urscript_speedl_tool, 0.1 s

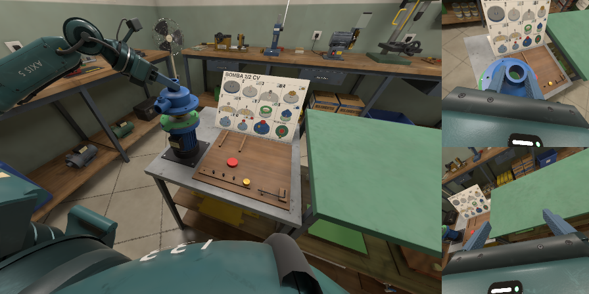R 535 12 -84, 26 50 82, 92 14 -38, 110. L -155 168 480, 64 62 46, 59 0 -81, 40. Base. Head 20 42. Camera 495, 0 68 74, 100 0 0

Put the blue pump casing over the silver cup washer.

speedl(in_tool([0.000, 0.000, 0.000, 0.00, 0.00, 0.00]), a=5) # right
rq_move(0) # right
speedl(in_tool([-0.048, -0.090, 0.076, 0.01, -0.04, -0.04]), a=5) # left
rq_move(186) # left
set_base([0.000, 0.000, 0.00])
set_head([0.00, 0.00])
